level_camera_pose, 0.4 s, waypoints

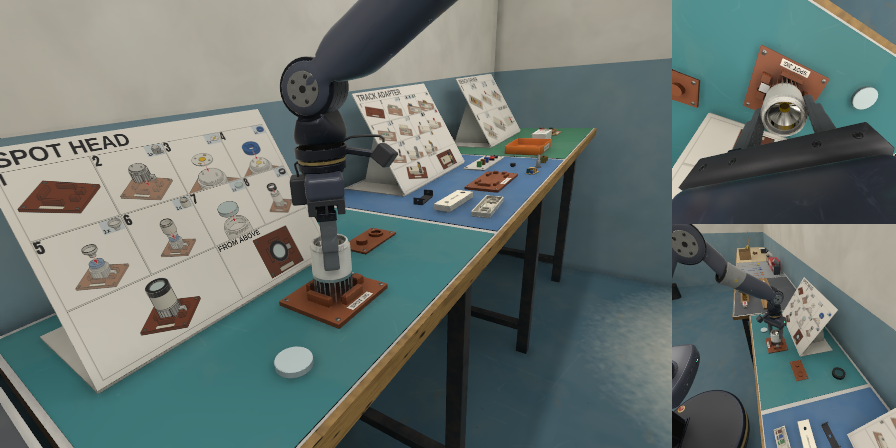R -27 232 515, 0 100 0, 6 0 -100, 57. Base. Camera 308, -3 35 94, 100 8 0
R493558379500600500506500400057 B500500500

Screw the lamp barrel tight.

R493558379500600500426500433048
